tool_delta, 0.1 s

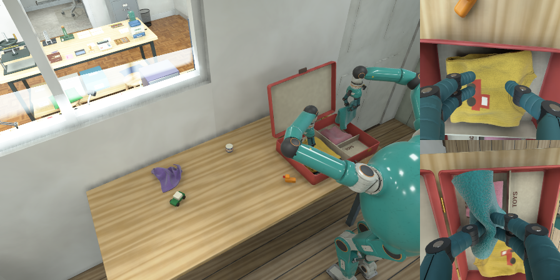R 735 1082 1403, -1 100 1, 47 1 -88, 4, tips 0 -12 144, 12 8 146, -12 10 146. L 435 1168 1197, -1 100 1, -48 -1 88, 40, tips 0 29 146, 12 -28 147, -12 -28 147. Base. Camera 1334, -6 67 74, 100 9 0

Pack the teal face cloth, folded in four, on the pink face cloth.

R500500500500500500497t500527484i500478489m500479489 L500500500500500500501t500500500i500500500m500500500 B500500500
